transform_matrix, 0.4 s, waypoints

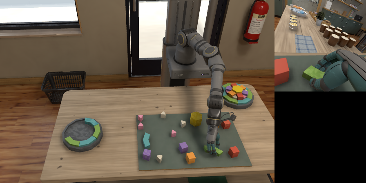R 751 26 28, 27 31 -91, 76 -65 0, 23, tips 13 21 105, 20 56 105, 5 57 105. Base. Camera 1420 -342 974, -75 2 -66, 3 100 -1
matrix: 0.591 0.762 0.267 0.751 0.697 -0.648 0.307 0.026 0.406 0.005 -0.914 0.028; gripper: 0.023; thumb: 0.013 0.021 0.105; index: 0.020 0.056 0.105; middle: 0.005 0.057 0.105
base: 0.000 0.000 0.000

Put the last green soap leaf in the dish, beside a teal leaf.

gripper: 0.007; thumb: 0.014 0.030 0.103; index: 0.019 0.051 0.105; middle: 0.006 0.054 0.104
